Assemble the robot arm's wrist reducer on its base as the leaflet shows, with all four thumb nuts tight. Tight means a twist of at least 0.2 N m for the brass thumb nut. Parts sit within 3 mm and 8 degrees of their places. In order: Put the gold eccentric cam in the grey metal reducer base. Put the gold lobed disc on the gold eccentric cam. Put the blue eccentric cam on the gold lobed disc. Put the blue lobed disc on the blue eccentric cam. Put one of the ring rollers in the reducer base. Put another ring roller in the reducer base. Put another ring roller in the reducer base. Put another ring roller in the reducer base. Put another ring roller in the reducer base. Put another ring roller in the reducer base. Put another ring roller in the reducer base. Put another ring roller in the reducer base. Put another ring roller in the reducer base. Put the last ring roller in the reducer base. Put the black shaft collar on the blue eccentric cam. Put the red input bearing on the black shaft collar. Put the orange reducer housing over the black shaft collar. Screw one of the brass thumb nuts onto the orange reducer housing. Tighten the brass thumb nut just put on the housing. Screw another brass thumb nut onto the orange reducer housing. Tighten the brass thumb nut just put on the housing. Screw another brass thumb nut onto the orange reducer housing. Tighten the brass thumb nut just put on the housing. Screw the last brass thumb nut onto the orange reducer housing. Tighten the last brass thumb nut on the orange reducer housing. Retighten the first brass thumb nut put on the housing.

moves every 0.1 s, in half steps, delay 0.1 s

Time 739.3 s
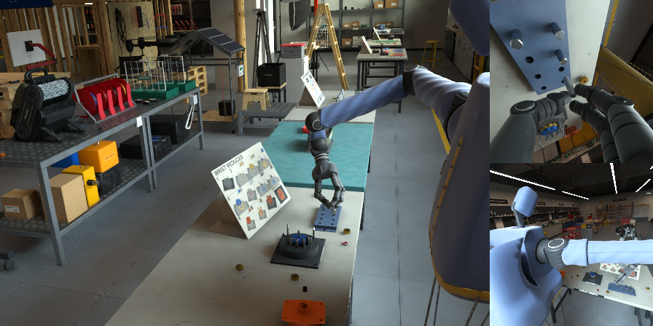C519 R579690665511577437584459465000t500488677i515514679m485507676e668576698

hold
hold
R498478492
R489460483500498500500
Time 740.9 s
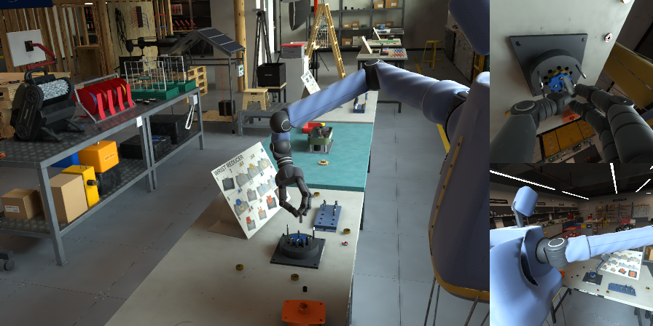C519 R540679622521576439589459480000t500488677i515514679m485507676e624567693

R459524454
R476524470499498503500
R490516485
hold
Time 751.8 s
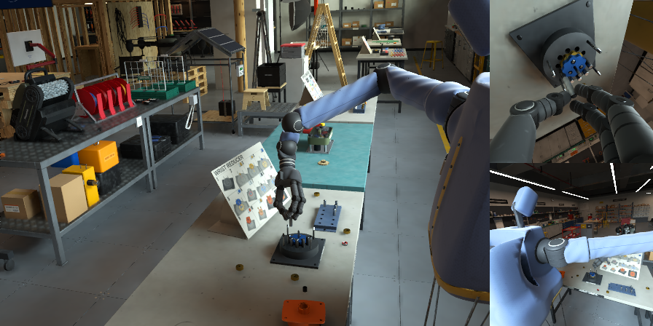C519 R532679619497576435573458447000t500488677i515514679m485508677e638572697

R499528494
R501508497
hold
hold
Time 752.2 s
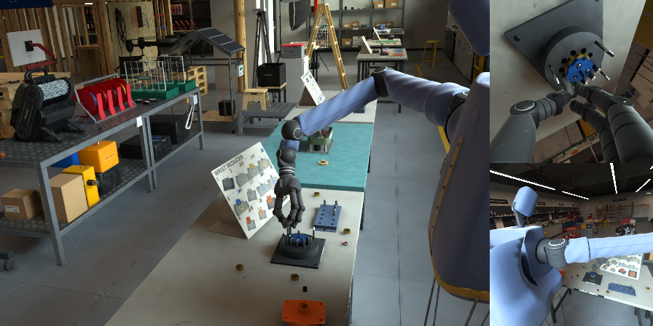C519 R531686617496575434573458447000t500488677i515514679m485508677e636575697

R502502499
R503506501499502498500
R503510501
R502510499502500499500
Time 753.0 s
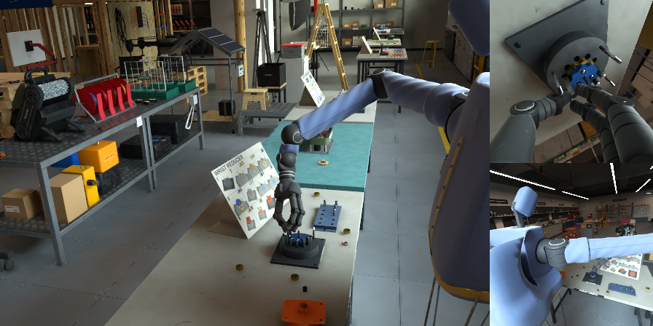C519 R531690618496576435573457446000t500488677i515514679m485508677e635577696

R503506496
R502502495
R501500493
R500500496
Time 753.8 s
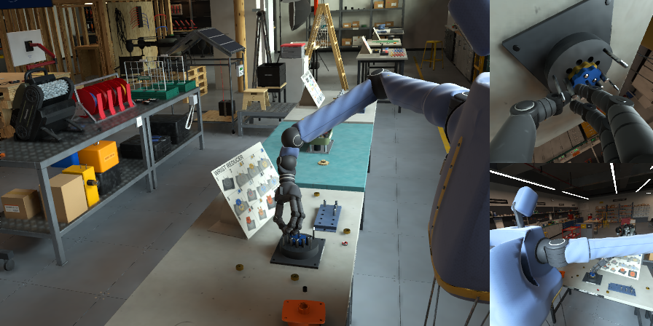C519 R531694617496576435573457446000t500488677i515514679m485508677e633577696

hold
R501500497t500510496i500487495m500495498
R501504497t500511495i500488495m500494497
Rt500503499i500496499m500499500
Rt500498500i500501500m500504501
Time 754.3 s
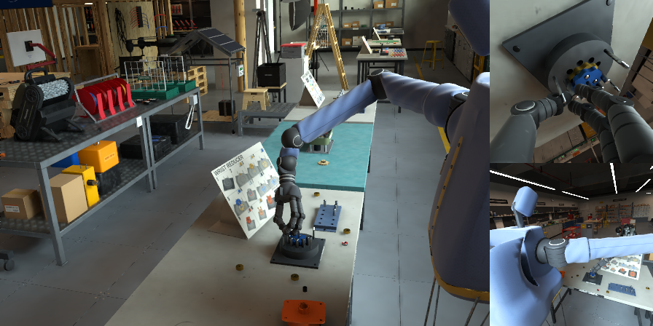C519 R531694617496576435573457446000t500490676i515514679m485504675e633578696

Rt500496500i500502500m500506501
Rt500496500i500504500m500507501
Rt500496500i500505500m500506501
Rt500496500m500507501
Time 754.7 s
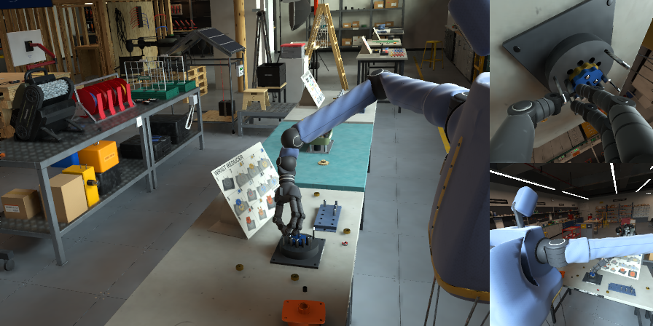C519 R531694617496576435573457446006t500485677i515517679m485510676e633578696

Ri500500499m500508502
Rm500509502
R503494496i500498500m500509503
R501486497i500498500m500503501
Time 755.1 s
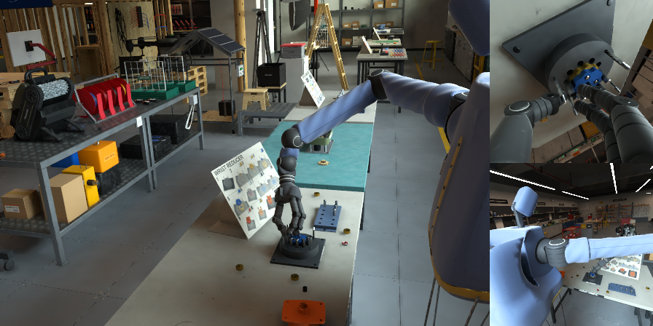C519 R532694617496576435573457446014t500482676i515519678m485517678e633578696

R501476497m500499500
R502468499
R505456502
R512446510
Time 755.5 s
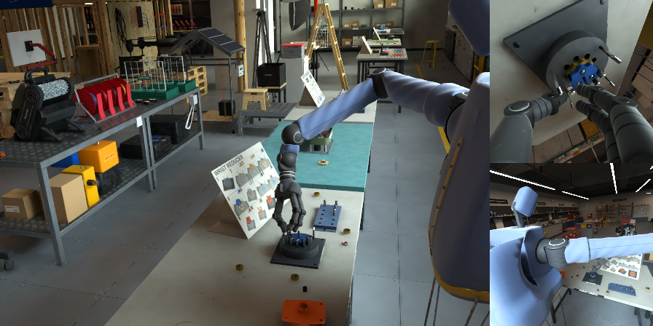C519 R532689617496576435573458446013t500482676i515517678m485518678e635577696

R531438531500502500500m500499500
R553438556e577480510
R572452576500504500500e595488506
R581470589e598500504
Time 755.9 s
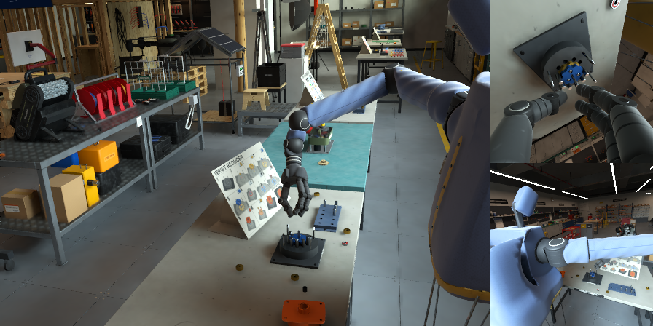C519 R540677627494576435572458445013t500482676i515517678m485517678e647573698

R585490594499504498500e598512502
R585502596501504497500
R588514594502504499500
R586522595502504499500
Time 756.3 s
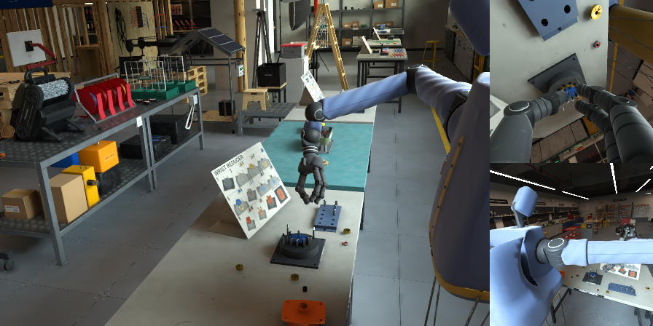C519 R558676647491576435570458442013t500482676i515517678m485517678e669575698

R585534594501504497500
R581544589501504497500
R571554578502504499500
R558560562
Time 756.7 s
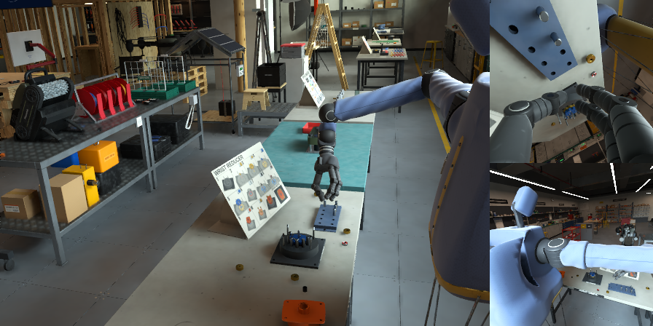C519 R575684667489576436567458439013t500482676i515517678m485517678e686580696

R539558541502502499500
R522548520
R510526506
hold
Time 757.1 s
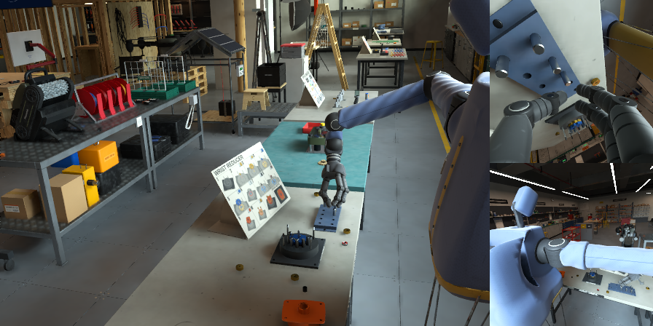C519 R583696675488576436567458438013t500482676i515517678m485517678e689582695

hold
hold
R502506499
R502514499502498499500
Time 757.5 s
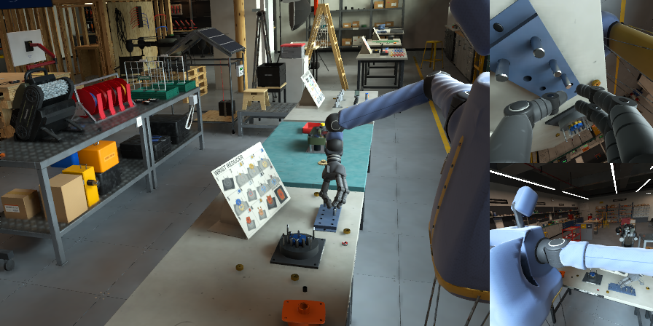C519 R583696675488576436567458438013t500482676i515517678m485517678e689582695

R501516497
R501516497
R502512499
R502506499
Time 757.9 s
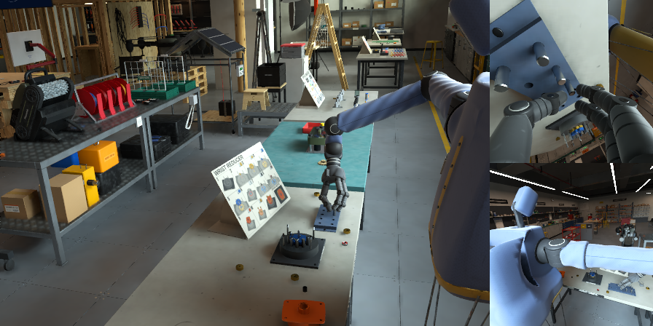C519 R583700675489577437567458438013t500482676i515517678m485517678e686582696

R501502497
hold
hold
Rt500504500i500496500m500496500
Rt500505500i500495500m500495500
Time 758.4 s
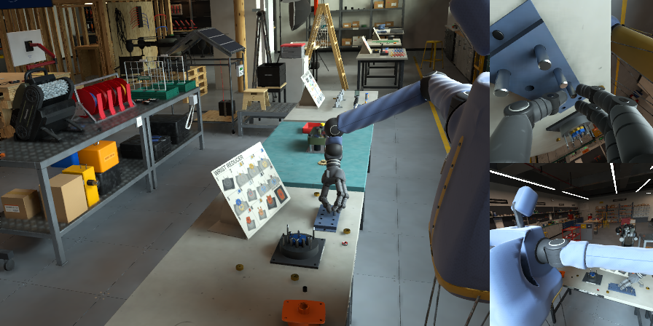C519 R583701675489577437567458438013t500482676i515517678m485517678e686582696

Ri500495500m500495500
Rt500505500i500495500m500495500
Rt500499500i500500499m500495500
Rt500501499i500498499m500499499
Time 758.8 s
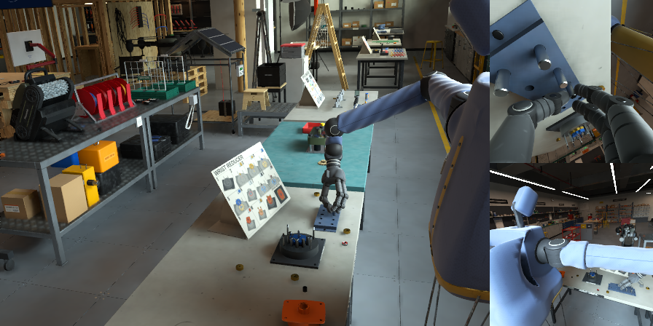C519 R583701675489577437567459438004t500486677i515514679m485512678e686582696

Rt500504498i500496498m500498499
Rt500506498i500495499m500498499
R501496497m500498499
R501490497i500495498
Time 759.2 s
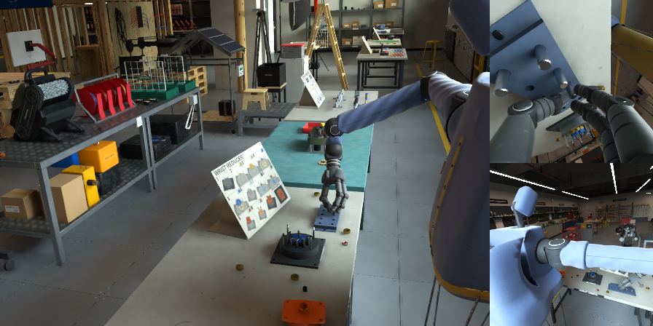C519 R583701675489577437567459438002t500487676i515513678m485509677e686582696

R501484497i500494498
R501476497
R501470497
R503464496
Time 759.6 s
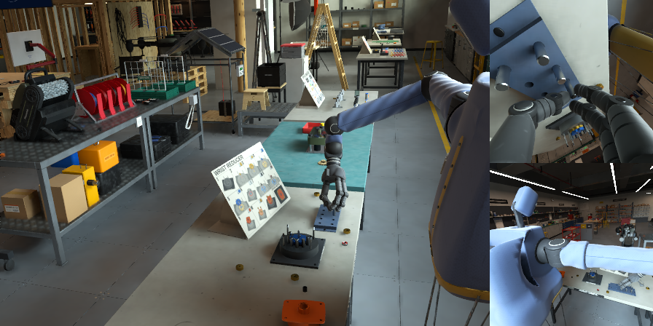C519 R583700675489577437567459438001t500487676i515513678m485507677e687582696

R501462497
R501464497
R501468497
R501480497
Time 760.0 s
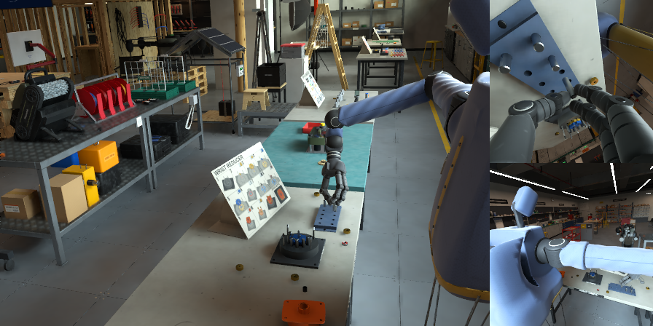C519 R583692675489577437567459438001t500487676i515513679m485507677e690582695

R501490497
hold
hold
R495476489500502500500
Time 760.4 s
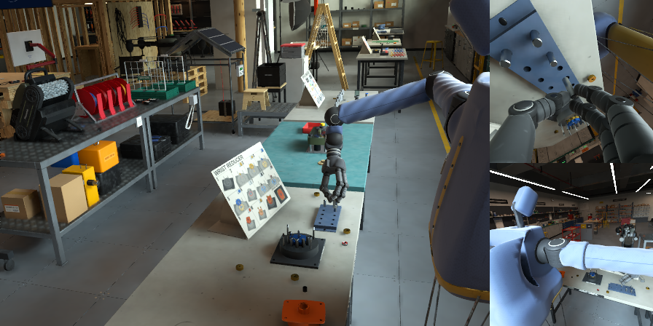C519 R583689675489577437567459438001t500487676i515513679m485507677e690582695

R486456476500506500500
R467448452504514498500
R448452428504524498500
R430462410504530498500
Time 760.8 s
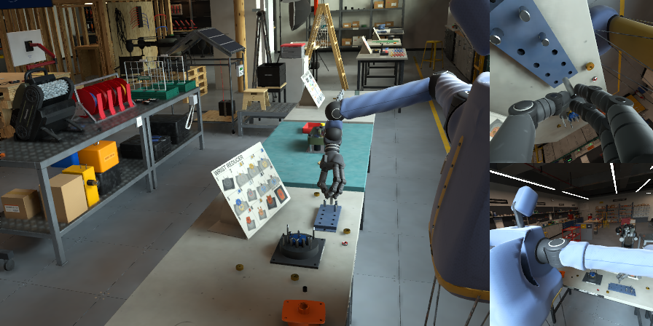C519 R577681668485578439562459433001t500487676i515513679m485507677e693581694

R421476401504532500500
R418488396503534501500
R418496396499536503500
R419504398497536504500e466494508
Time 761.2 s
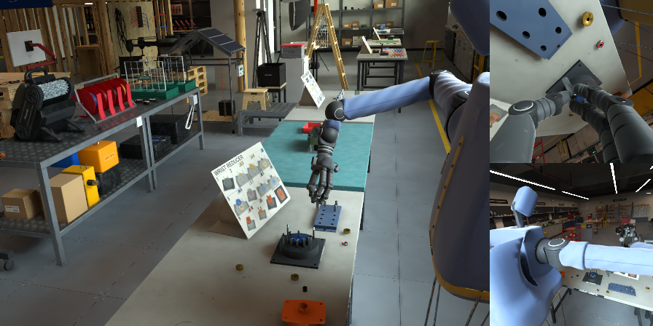C519 R560678648473580446543460419001t500487676i515513679m485507677e691581695

R421510397496536504500
R426518403496532504500e443492511
R436526414496528504500e437494507
R454528440496522506500e454498507
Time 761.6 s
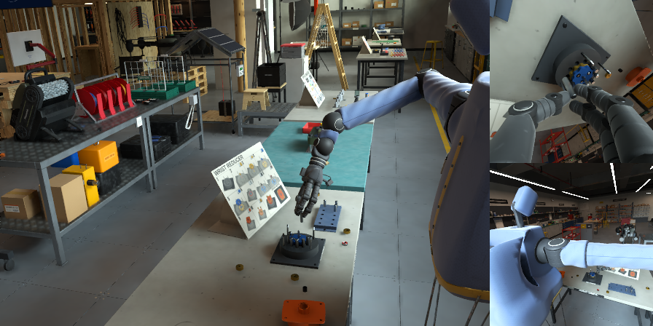C519 R542681628460578453524459412001t500487676i515513679m485507677e679579697

R475530463498514505500
R491520482
R499506494499502503500
hold
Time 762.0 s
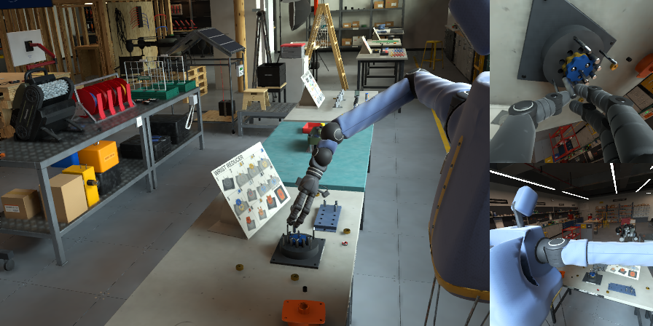C519 R537686621454577455517458411001t500487676i515513679m485507677e670579698

hold
R500502500499500498500
R501506502
R501508502
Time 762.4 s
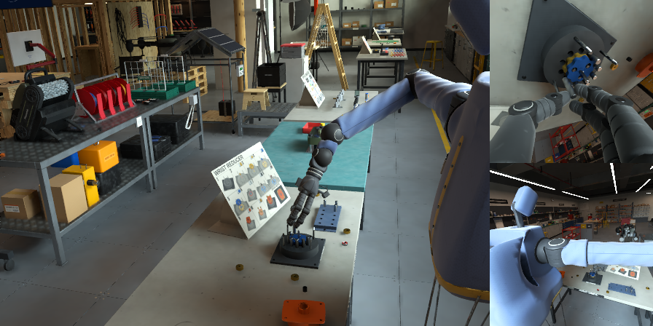C519 R537687622454577455517458411001t500487676i515513679m485507677e670579698

R502510499
R503512496
R502514495
R502512495
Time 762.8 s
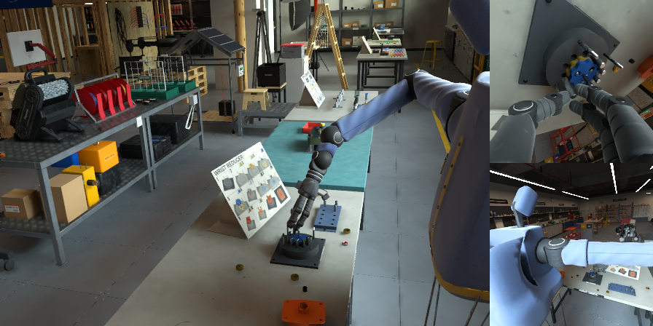C519 R537690622454577455517458411001t500487676i515513679m485507677e669580698

R502510495
R500504496
R498502496
R498500496
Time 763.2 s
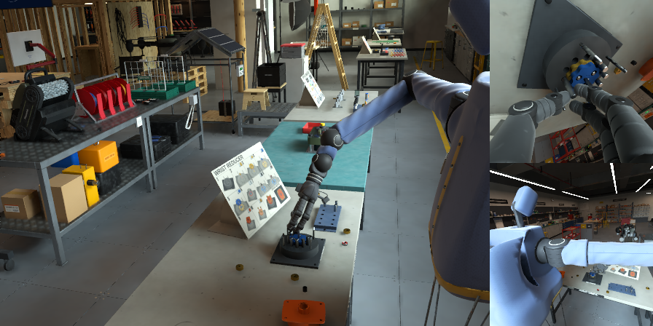C519 R537692621454577455517458411001t500487676i515513679m485507677e668580698

R498500496
R499502498
R502504499i500493497
hold
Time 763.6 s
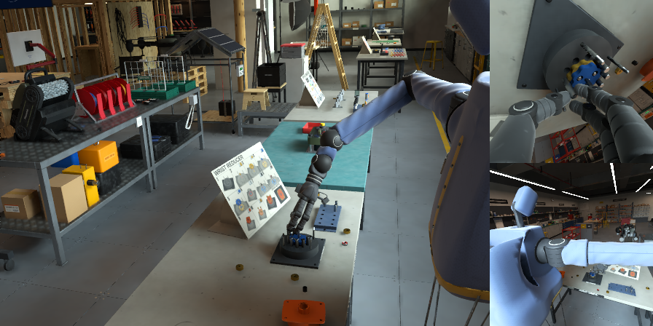C519 R536693621454577455517458411000t500488676i515514679m485507677e667580698

Rt500502499i500494498
Rt500503499
hold
R501498497t500505498i500492497m500499499
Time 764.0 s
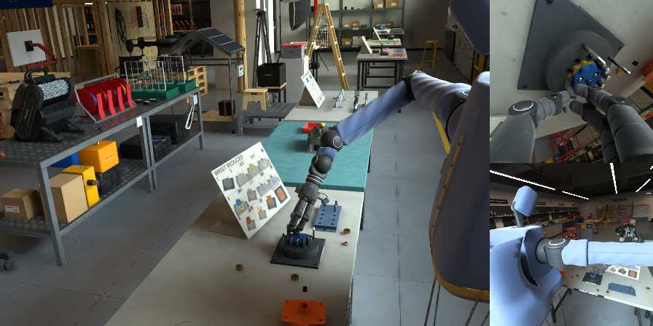C519 R537694621454577455517458411001t500487676i515513678m485507677e667581698

R501500497t500512495i500487495m500494498
R501502497i500488495m500493497
Rt500504499i500496499m500499500
Rt500498500i500501500m500505501
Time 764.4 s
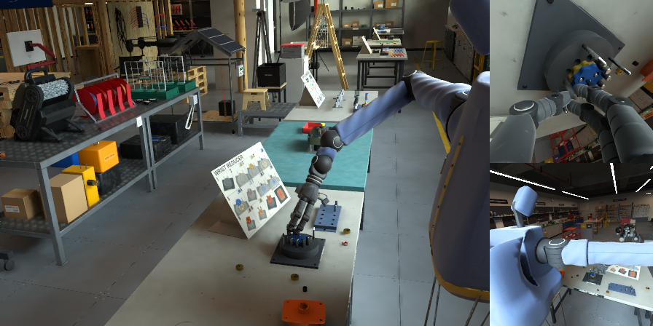C519 R537694621454577455517457411000t500488676i515513678m485503675e667581698

Rt500496500i500502500m500507502
Rt500495500i500504500m500507501
Rt500495500i500504500m500505501
Ri500505500
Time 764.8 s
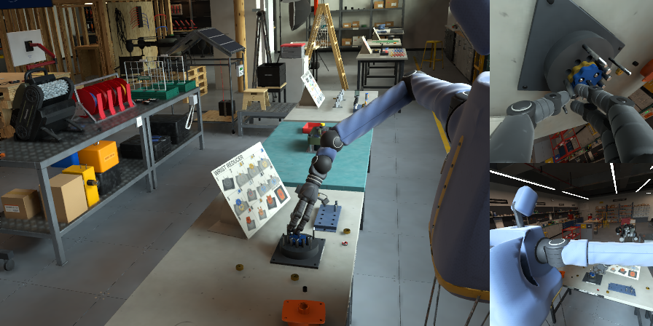C519 R537694621455577455517457411004t500485676i515514678m485510676e667581698

Rt500496501m500502500
Rt500495501i500505501m500502500
R500494496i500506501
R500488496t500495502i500506502m500502501
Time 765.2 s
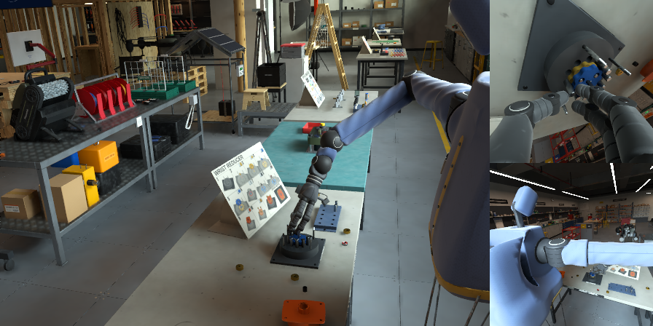C519 R537694621455577455517457411008t500483675i515516677m485512676e667581698

R498478496
R498468496i500505502
R501458497t500501500m500499500
R507452505t500503500i500499500
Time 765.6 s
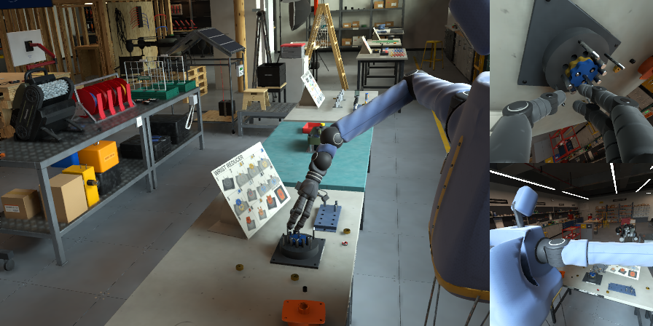C519 R537690621454577455517458411016t500479677i515521679m485513677e668580698

R522454534t500503499i500497499
R538466566i500496499m500502500
R548478590m500504500
R553488601500498500500m500504501
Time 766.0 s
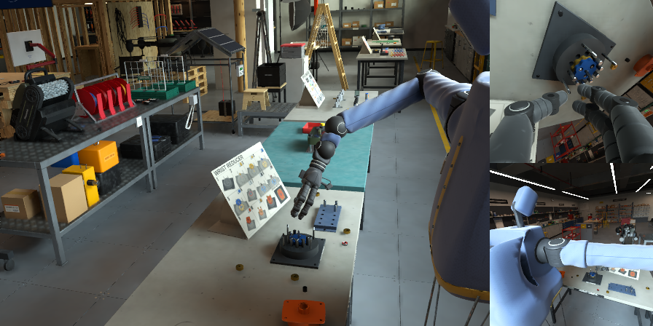C519 R541682629454577455516458411011t500482677i515519679m485513677e680580697

R556496606
R556502606t500499500
R556506606e564518481
R557508608501500502500e558518482
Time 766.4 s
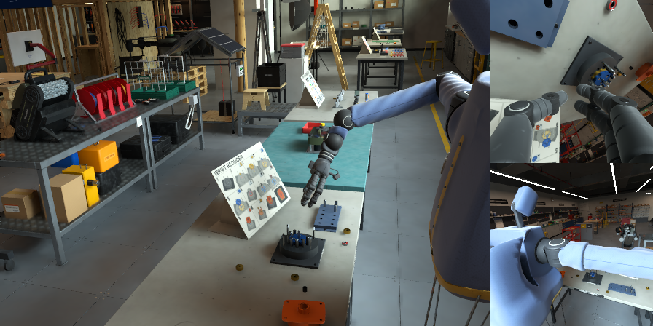C519 R554681654454576455517458411013t500482676i515518678m485516678e697582693

R557512608e546514488
R555516604e531506491
R556524602502498499500e520506495
R554528603e512506496
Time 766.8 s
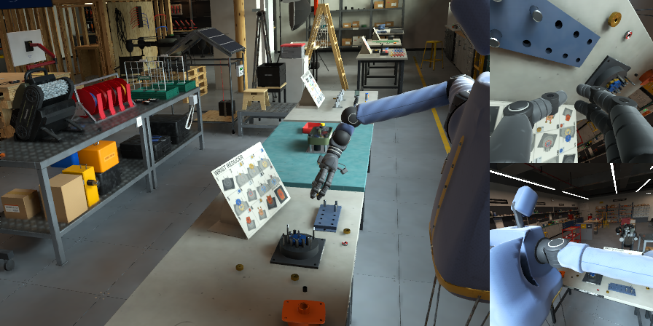C519 R564684674453576454518458411013t500481676i515518678m485516678e708585690

R548532590
R541536576i500499500
R528540551
R514534529
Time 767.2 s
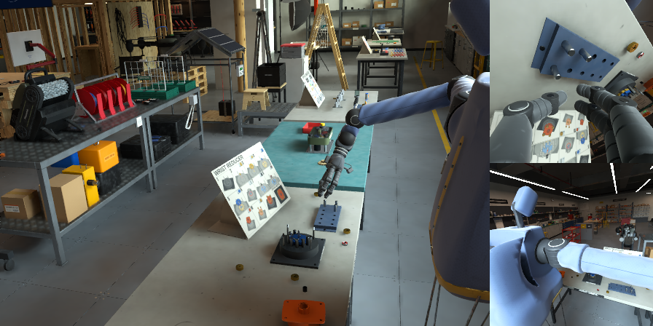C519 R576692696454576454519458411013t500481676i515517678m485516678e710586689

R507520510
hold
hold
hold
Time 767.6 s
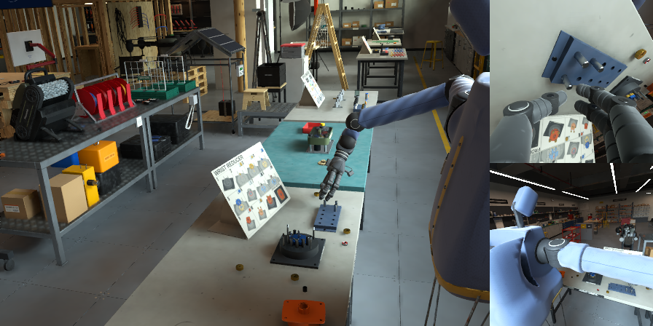C519 R577697699454576454519458411013t500481676i515517678m485516678e709585689

R501504497501500502500
R499512498
R499514498
R501514497
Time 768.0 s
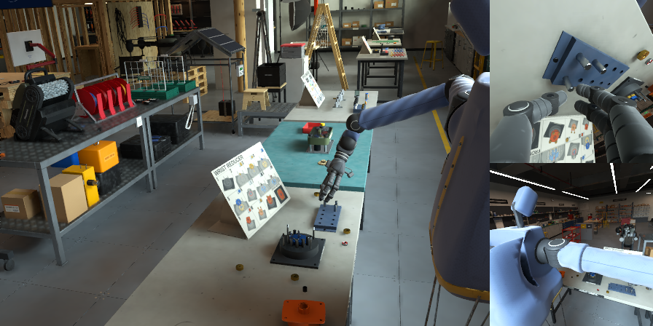C519 R577698699453576455519459411013t500481676i515517678m485516678e708585690

R503512496
R503506496
R501500497
hold
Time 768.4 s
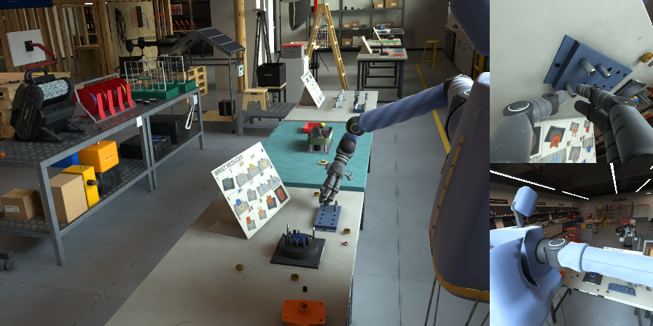C519 R577701699454576455519458411013t500481676i515517678m485516678e707585690

Rt500504500i500495500m500496500
Rt500505500i500494500m500495500
Ri500494500m500495500
Rt500505500i500494499m500495500
Rt500499500i500499499m500495500
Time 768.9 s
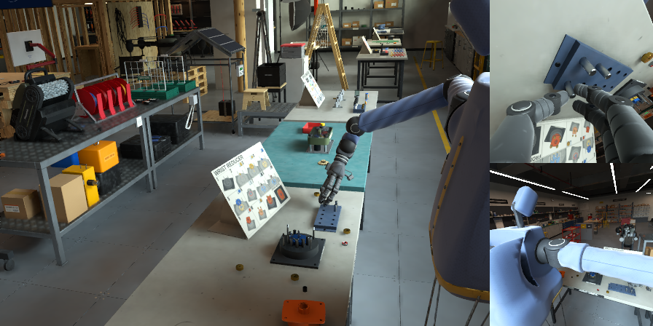C519 R577701699454576455519459411005t500485677i515513679m485512678e707585690

Rt500501500i500497499m500499500
Rt500504498i500495498m500499499
Rt500506498i500494498m500499499
hold
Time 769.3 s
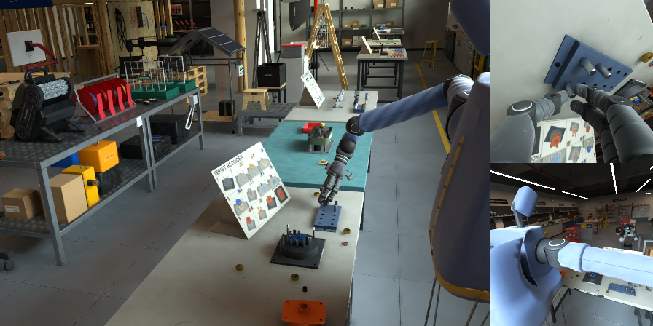C519 R577701699454576455519459411004t500485677i515513679m485509678e707585690

R501492497i500494498
R502484499t500505498m500499499
R502476499
R503470496
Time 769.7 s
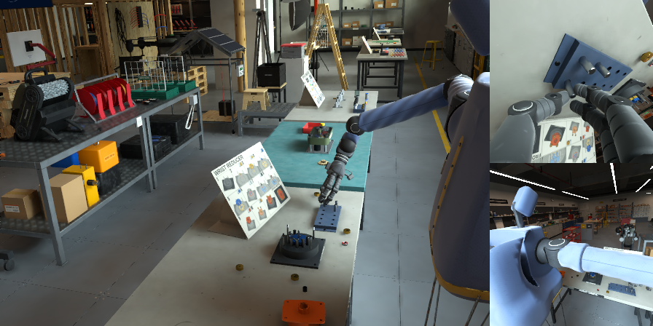C519 R577700699453576455519459411002t500486677i515512679m485508677e708585690

R503464496
R501462497
R501462497
R501466497
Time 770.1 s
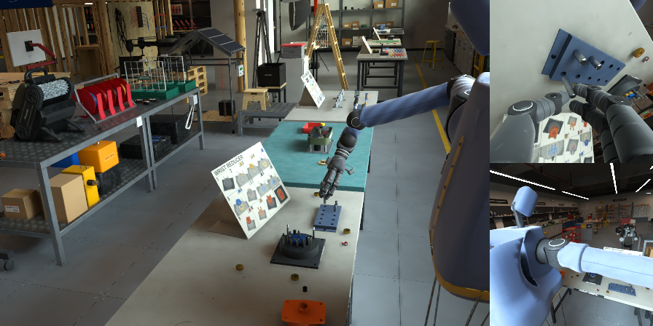C519 R577694699453576455519459411001t500486677i515512679m485507676e710585689

R501480497
hold
R501496497
hold
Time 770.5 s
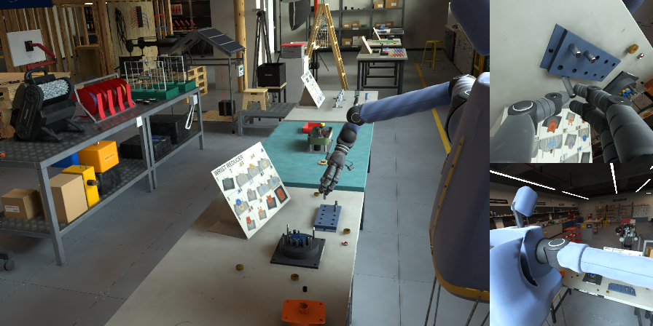C519 R577690699453576455519459411001t500486677i515512679m485507676e711585688

hold
hold
R497476486
R490456471e504508500
R478450444e504510500
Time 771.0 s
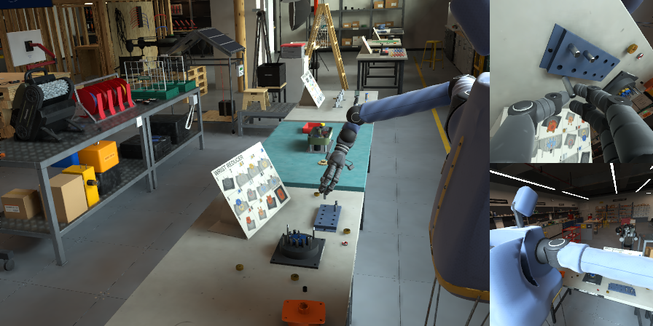C519 R577688698453576455519458411001t500486677i515512679m485507676e712585688

R465454417
R457464394
R452474383500500500500
R449484378
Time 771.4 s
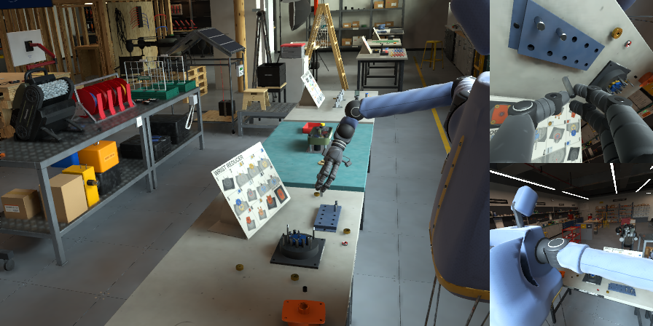C519 R571680685454576455519459411001t500486677i515512679m485507676e713586688

R450490379e469496509
R449496378499502503500e461494515
R450502379e450492516
R451506377
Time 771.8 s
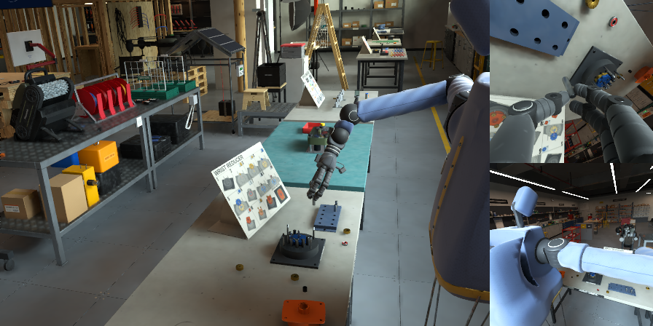C519 R558678657453577456518459410001t500486676i515512679m485507676e705584691

R451512381500502500500
R456516390
R459520402
R472526427499502503500
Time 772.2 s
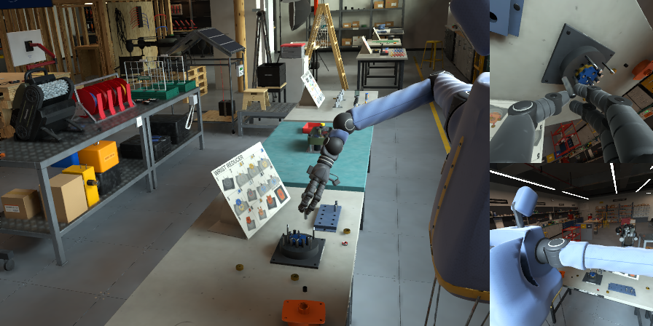C519 R547681632453577456517459410001t500486676i515512679m485507676e689581695

R483526453e459496507
R493514477e479496504
R498504492e495498503
hold
